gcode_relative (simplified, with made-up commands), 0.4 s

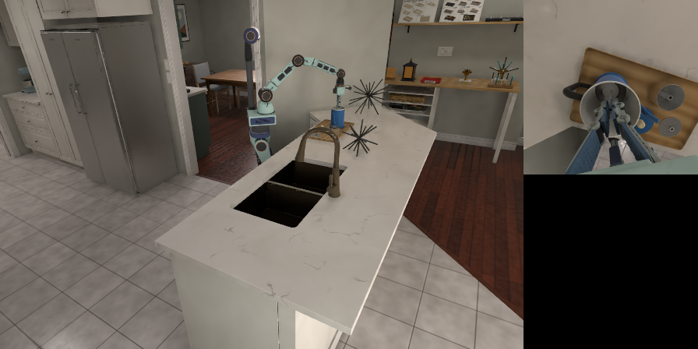R 626 -54 1079, 0 1 -100, -9 -100 -1, 7. Base. Camera -213 -2646 1852, 6 89 -45, 99 -9 -5

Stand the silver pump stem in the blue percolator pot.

G91 G1 X-0.1 Y0.3 Z-0.3 A0.0 B0.0 C0.0 S31.9
